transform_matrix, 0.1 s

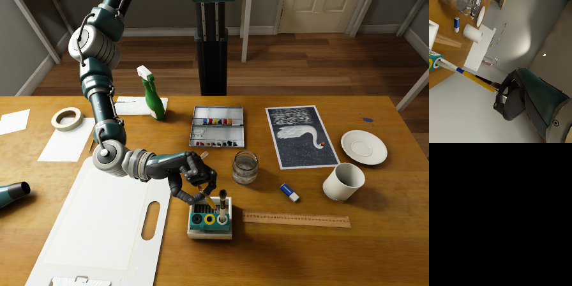R 705 11 247, 76 64 -12, -63 76 15, 0, tips 19 36 106, 19 53 108, 7 45 62, -10 43 55, -22 42 51. Base. Camera 893 38 685, -60 -3 -80, -1 100 -3
matrix: -0.187 -0.626 0.757 0.705 0.043 0.765 0.643 0.011 -0.981 0.153 -0.116 0.247; gripper: 0.000; thumb: 0.019 0.036 0.106; index: 0.019 0.053 0.108; middle: 0.007 0.045 0.062; ring: -0.010 0.043 0.055; little: -0.022 0.042 0.051
base: 0.000 0.000 0.000

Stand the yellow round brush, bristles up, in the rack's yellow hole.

matrix: -0.154 -0.631 0.761 0.705 0.034 0.766 0.642 0.013 -0.987 0.125 -0.097 0.246; thumb: 0.021 0.045 0.102; index: 0.020 0.046 0.104; ring: -0.010 0.043 0.056
